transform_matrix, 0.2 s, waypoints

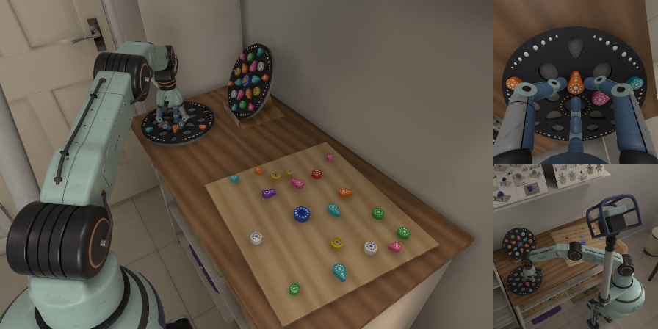R 351 574 35, -2 -1 -100, -49 87 0, 32, tips 0 -24 145, 20 12 146, -20 12 145. Base. Camera 67 -451 721, 37 66 -66, 85 -52 -5
matrix: -0.871 -0.490 -0.023 0.351 -0.490 0.872 -0.009 0.574 0.025 0.003 -1.000 0.035; gripper: 0.032; thumb: 0.000 -0.024 0.145; index: 0.020 0.012 0.146; middle: -0.020 0.012 0.145
base: 0.000 0.000 0.000

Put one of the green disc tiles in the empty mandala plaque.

matrix: -0.871 -0.490 -0.023 0.353 -0.491 0.871 0.000 0.569 0.020 0.011 -1.000 0.052; gripper: 0.038; thumb: 0.000 -0.027 0.146; index: 0.023 0.013 0.146; middle: -0.023 0.013 0.146
base: 0.001 -0.001 0.000
